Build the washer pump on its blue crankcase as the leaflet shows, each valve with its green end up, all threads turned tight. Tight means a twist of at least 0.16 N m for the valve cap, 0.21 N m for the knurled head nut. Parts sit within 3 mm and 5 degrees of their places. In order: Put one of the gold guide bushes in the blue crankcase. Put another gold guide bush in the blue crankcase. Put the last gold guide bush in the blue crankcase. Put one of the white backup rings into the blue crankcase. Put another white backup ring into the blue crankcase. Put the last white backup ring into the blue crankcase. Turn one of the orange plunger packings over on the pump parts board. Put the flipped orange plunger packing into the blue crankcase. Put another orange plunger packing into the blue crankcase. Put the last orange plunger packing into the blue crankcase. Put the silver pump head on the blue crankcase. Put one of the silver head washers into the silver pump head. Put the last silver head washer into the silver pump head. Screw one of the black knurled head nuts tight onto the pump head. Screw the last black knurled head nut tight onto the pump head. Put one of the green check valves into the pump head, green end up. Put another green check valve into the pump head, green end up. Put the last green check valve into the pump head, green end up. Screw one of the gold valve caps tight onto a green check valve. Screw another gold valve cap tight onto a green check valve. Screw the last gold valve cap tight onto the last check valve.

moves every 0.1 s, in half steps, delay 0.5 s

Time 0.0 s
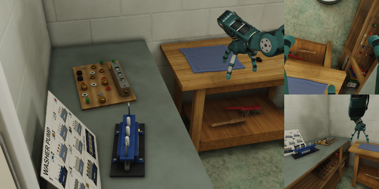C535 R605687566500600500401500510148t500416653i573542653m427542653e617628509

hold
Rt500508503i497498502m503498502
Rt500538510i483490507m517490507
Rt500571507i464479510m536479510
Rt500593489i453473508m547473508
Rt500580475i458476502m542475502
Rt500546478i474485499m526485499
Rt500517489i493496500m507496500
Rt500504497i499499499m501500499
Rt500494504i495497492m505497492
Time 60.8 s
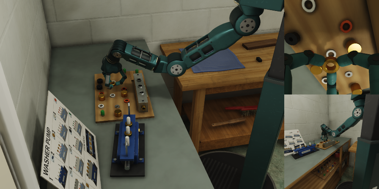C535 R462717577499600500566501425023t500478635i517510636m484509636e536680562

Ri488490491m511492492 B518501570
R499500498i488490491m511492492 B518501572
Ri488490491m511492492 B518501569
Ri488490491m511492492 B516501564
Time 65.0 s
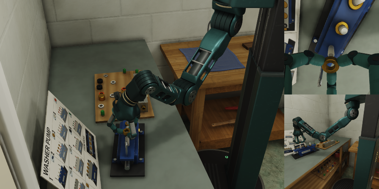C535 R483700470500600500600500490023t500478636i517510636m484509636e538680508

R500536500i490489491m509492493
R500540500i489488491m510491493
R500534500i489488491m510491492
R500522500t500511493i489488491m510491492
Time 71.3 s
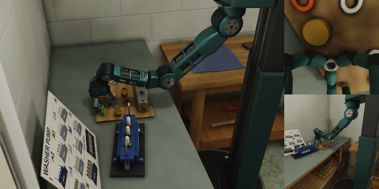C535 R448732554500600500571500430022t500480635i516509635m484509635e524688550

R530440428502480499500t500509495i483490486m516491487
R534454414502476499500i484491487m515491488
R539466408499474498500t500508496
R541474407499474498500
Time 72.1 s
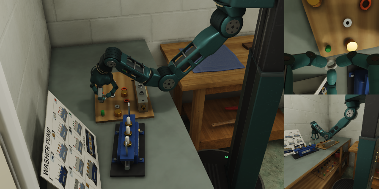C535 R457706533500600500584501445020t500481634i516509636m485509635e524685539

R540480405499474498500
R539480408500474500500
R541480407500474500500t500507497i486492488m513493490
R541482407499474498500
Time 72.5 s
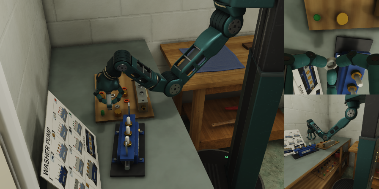C535 R465701513499600500593501462020t500481634i516509636m485509635e528685529

R537492412499476498500
R535502419500478500500
R528514435498484501500
R520526454497488500500
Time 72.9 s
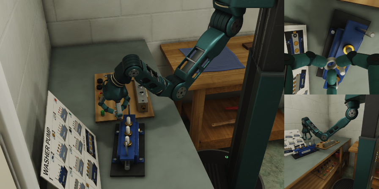C535 R474696492500600501598500481020t500481634i516509636m485509635e532682518

R511530476499492498500
R504524492
hold
R500504500
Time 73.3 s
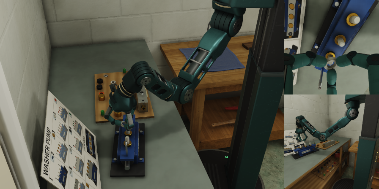C535 R482696474500600501600500497020t500481634i516509636m485509635e536680510

hold
hold
R498502501500500484500
R496504501501500469500
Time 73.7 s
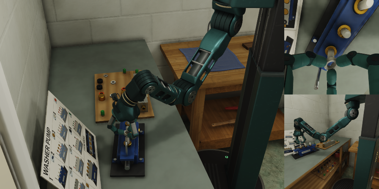C535 R483701471500600500600500501020t500481634i516509636m485509635e538681510

R494504502500500462500t500506498
R496506501501500463500
R498506501501500479500
R500508500499500493500
R502514499m513493490
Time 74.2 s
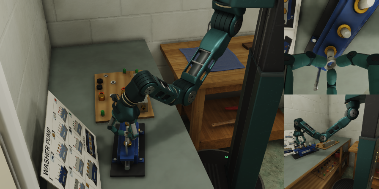C535 R483702471508600500600492501020t500481634i516509636m485509635e534678510

R500520500m513493490
R500524500m513493490
R500526500m513493490
R500524500
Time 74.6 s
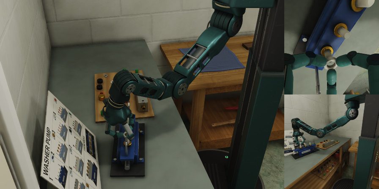C535 R483704471529596501596471501020t500481635i516509636m485509635e529671510

R500520500
R500514500
hold
R498502501
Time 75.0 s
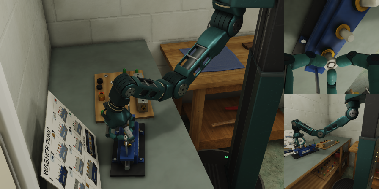C535 R483708471529596501596471501020t500481635i516509636m485509635e530673510

hold
hold
Rt500503499i492495494m507496495
R500500500t500500499i499500500m501500500
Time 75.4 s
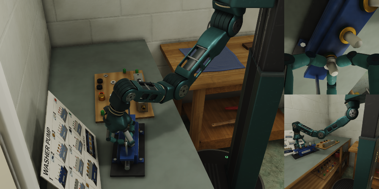C535 R483711471529596501596471501020t500481635i516509636m485509635e530675511

R500496500t500499500i501500500m499500500
R500488500t500498500i502501500m498501500
R500472500t500498500i502501500m497501500
R500456500t500497500i503502500m497502500
R500432503t500493500i507504500m493504500
R499416508498500504500t500494501
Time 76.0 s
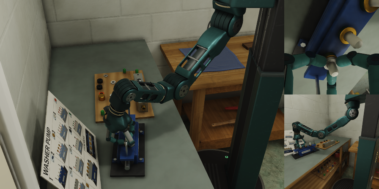C535 R483711471529596501596471501021t500480635i516509636m485509636e530674511

R494426525493504513500
R492448547488508520500t500499501m497501501
R486472572489510524500
R481492589491512525500
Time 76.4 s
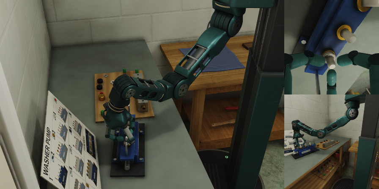C535 R483704471529596501596471501027t500477635i518511636m482511636e529671510

R479510596496514518500
R480520600502516512500
R480524600507516505500
R480524600510516503500
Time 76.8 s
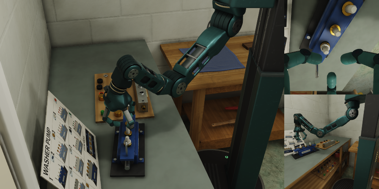C535 R481690478517598494598483498039t500472636i524514636m476514636e528675514

R480524600510516497500
R480524600511514494500
R477524600508514491500
R477526600507514489500
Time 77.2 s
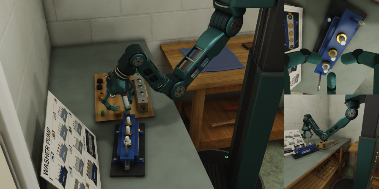C535 R477692499503599491599495488039t500472636i524514636m476514636e529685526

R477526600507514492500
R479524599506514498500
R479524599504514505500
R479524599502516509500
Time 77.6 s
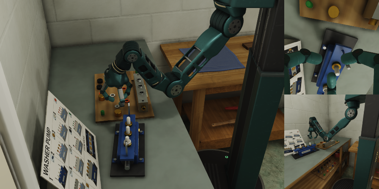C535 R472698524506600497596493474039t500472636i524514636m476514636e527688537

R480528600502516509500
R480532597502514509500
R481542592501512507500
R482550580501512507500
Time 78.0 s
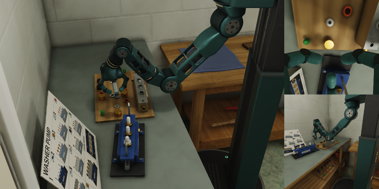C535 R467703543509600500593491465039t500472636i524514636m476514636e526689548

R488552558
R493552536501506504500
R496542518
R499528506
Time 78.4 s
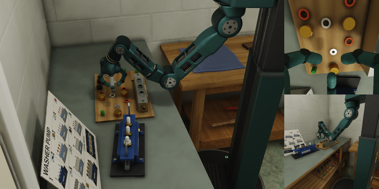C535 R463710565503600500589497455039t500472636i524514636m476514636e529693559

R498514501
hold
hold
hold
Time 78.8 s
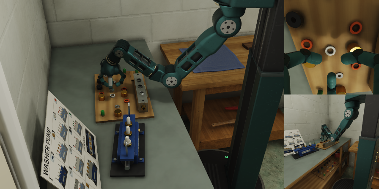C535 R460721576500600500586499450039t500472636i524514636m476514636e533696563

R502514499
R502528499
R502534499
R500530500
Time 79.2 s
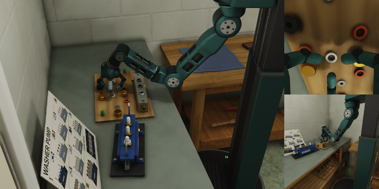C535 R460724577500600500586500450039t500472636i524514636m476514636e534696563

R500522500
R500514500
R500510500
hold
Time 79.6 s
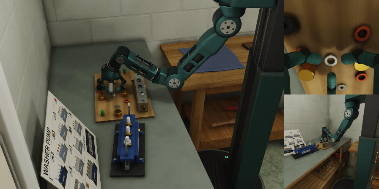C535 R460729577500600500586500450039t500472636i524514636m476514636e536698562

Ri501500501
Rt500499501
hold
hold
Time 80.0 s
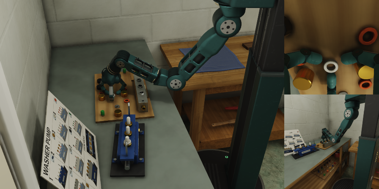C535 R460732577500600500586500450039t500472636i524514636m476514636e537698562

Rt500505501i496498501m504498501
R503508500
Rt500505500
Rt500503500i496498500m504498500
R500508500t500503500i496498500m504498500
Ri496498500m504498500
Rt500503501i496498501m504498501
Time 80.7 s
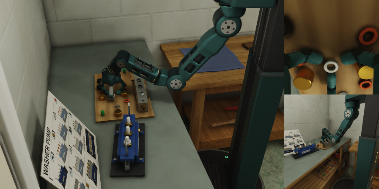C535 R460732577499600500586501450033t500475637i522513636m478513636e537698562

Rt500500501i496498501m499500501
Rt500500499i499499499m502499499
Rt500501498i497498497m504498497
hold
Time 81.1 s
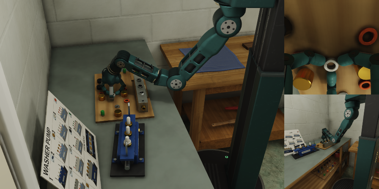C535 R460732577499600500586501450025t500479636i518510636m482510636e537698562

R502504499t500503499i496498498m504497498
Ri497498499
hold
hold
hold
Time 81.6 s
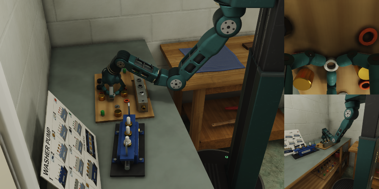C535 R460732577499600500586501450023t500479635i516509635m483510635e537698562

R502490499t500506497i491495495m509495495
R502470499t500512493i485491489m516491489
R499438493500498500500t500515490i480488484m520488484
R504418482500496500500t500514491i481489485m519489485
R511418456500492500500t500513491i482489486m518489486
R518428430499488498500t500512492i483490487m517490487
R522442411500486497500i484491488m516490488
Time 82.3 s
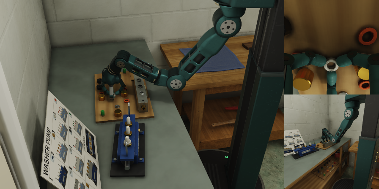C535 R460730577500600500586500450021t500480635i516509635m484509635e536698562

R525454403502484499500t500511493i485491489m515491489
R525464399500482500500t500510493i486492489m514491489
R526468398499482498500t500510494i487492490m513492490
R526470398499482498500t500509494m513492491
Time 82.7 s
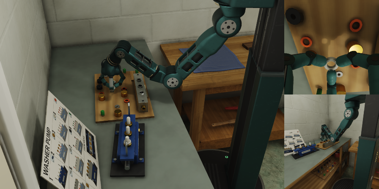C535 R462714570499600500589501454021t500481636i516509636m484509636e531694559

R525472396499482498500i488493491m512492491
R525472396499482498500
R526470398500482500500t500508495m512493492
R526470398498482501500i489493492m511493492
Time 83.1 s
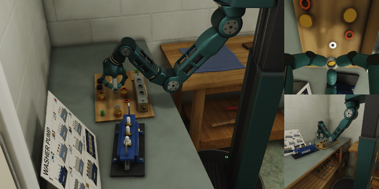C535 R467704549499600500594501465021t500481636i516509636m484509636e530693548

R526472398497482502500
R526474398498482501500i489493492m511493492
R525478396500482500500i489493492m511493492
R525494399500484497500i489493492m511493492
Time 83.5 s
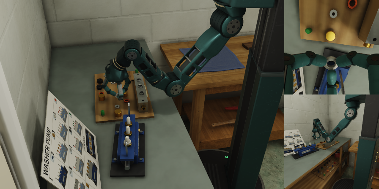C535 R473698526500600500598500478021t500481636i516509636m484509636e530690536

R523512410500484497500i489493492m511493492
R514532438499488498500
R508546465
R504542486
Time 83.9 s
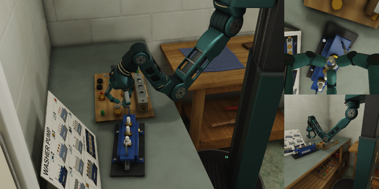C535 R479692501499600500600501493021t500481636i516509636m484509636e532685523

R502530499
R500516500
hold
hold
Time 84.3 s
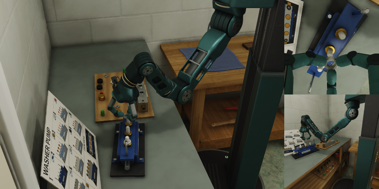C535 R483698486500600500600500502021t500481636i516509636m484509636e537686517

hold
R500506503
R500514503
R498518501
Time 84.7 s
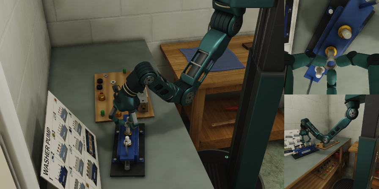C535 R483702486500600500600500502021t500481636i516509636m484509636e538688518

R500520500
R500522500
R500526500
R500524500
R500520500
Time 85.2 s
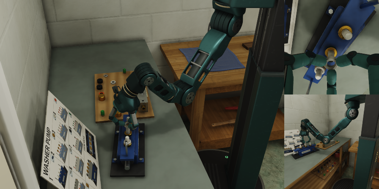C535 R483704486500600500600500502021t500481636i516509636m484509636e539689519

R500514500
R500508500
hold
Ri489493492m510492492
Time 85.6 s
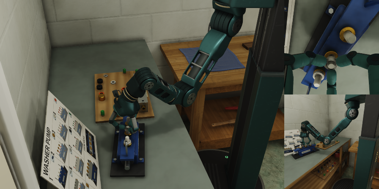C535 R483709486500600500600500502021t500481636i516509636m484509636e541691520

Ri489493492m511492492
Ri489493492m510492492
Rt500506496i492494494m508494494
Rt500502499i497498498m503498498
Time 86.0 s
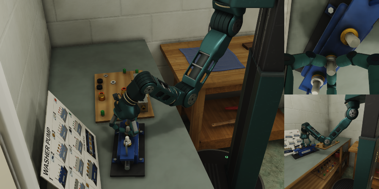C535 R483711486500600500600500502021t500481636i516509636m484509636e542692521

R500496500t500499500i501500500m499500500
R500494500t500498500i501501500m499501500
R500488500t500497500i502501500m498501500
R500472500t500496500i505503500m496502500
R500454503t500491500i509505500m491505500
R499432508t500490501i510506501m490506501
R496422518500502500500
R490436546500510503500
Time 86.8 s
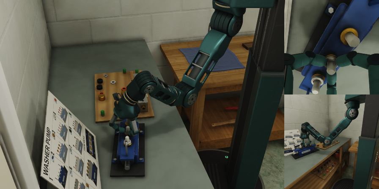C535 R483710486500600500600500502022t500479636i516509636m483510636e541691521

R485460578497516505500
R481486599497520505500
R479506609498520504500
R478518607501520502500
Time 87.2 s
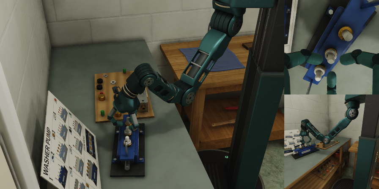C535 R483699487500600499600500501042t500470636i525514636m475515636e536686518

R479522606502522499500
R478522604502522496500
R478524604502522493500
R478524607503522495500
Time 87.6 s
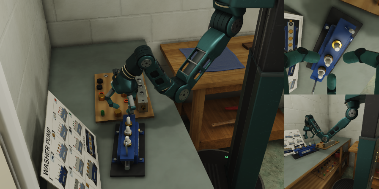C535 R479692504496600498599504489048t500467637i527516637m472516637e533688527

R478524607502520496500
R479522606502520499500
R479522606502522499500
R479522606502522499500
